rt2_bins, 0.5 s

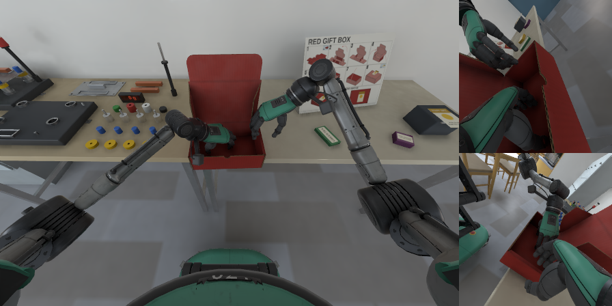R 501 -125 899, 0 0 -100, -5 100 0, 47, tips 15 19 124, 21 88 126, 4 75 125, -12 75 121, -28 78 109. L 504 38 818, 24 7 -97, -34 94 -2, 66, tips 12 -5 125, 19 -83 125, 4 -89 125, -12 -90 122, -27 -91 108. Base. Head 0 45. Camera 137 0 1275, 60 0 -80, 0 -100 0

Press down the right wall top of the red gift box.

0 130 112 152 128 147 103 94 128 125 128 128 117 129 128 131 128 127 134 128 128 130 128 128 128 128 128 128 128 73 128 128 128 128 128 128 128 128 128 128 128 128 128 128 128 128 128 128 128 128
